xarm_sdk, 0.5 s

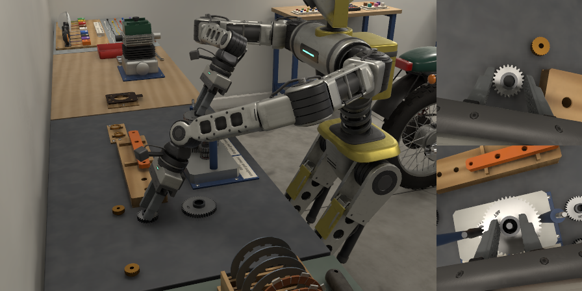R 427 -38 154, 50 1 -87, 2 -100 0, 30. L 625 248 26, 50 1 -86, 2 -100 0, 46. Base. Camera 710 1248 648, -23 -88 -42, -97 26 -1
right.set_servo_cartesian([426.6, -37.5, 153.9, -179.7, -30.0, 1.1])
right.set_gripper_position(235)
left.set_servo_cartesian([624.9, 247.5, 25.9, -179.9, -30.1, 1.2])
left.set_gripper_position(354)
base.move(0.0, 0.0, 0.0)

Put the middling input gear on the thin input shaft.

right.set_servo_cartesian([426.0, -37.2, 124.4, -179.7, -30.1, 1.1])
right.set_gripper_position(0)
left.set_servo_cartesian([624.6, 247.3, 26.5, -179.9, -30.2, 1.1])
left.set_gripper_position(3)
